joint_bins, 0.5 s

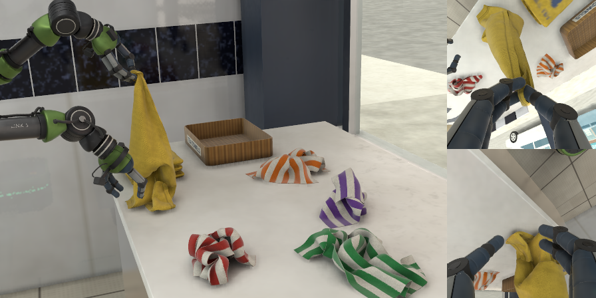R joints -17 -9 92 -26 -45 -102, 492 -94 104, 24 37 -90, -77 63 5, 48, tips 0 -33 146, 12 32 147, -12 32 147. L joints -25 0 123 -43 -76 -111, 554 98 372, 50 -12 -85, 66 69 29, 0, tips 0 7 146, 12 -3 147, -12 -6 148. Torso joints 841. Base. Camera 346 -1485 644, 27 91 -30, 95 -30 -5

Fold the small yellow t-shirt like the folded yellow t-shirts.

144 139 109 217 149 20 101 128 128 128 128 128 128 128 128 128 128 128 128 128 128 128 0 128 128 128 128 128 128 128 128 128 128 128 128 128
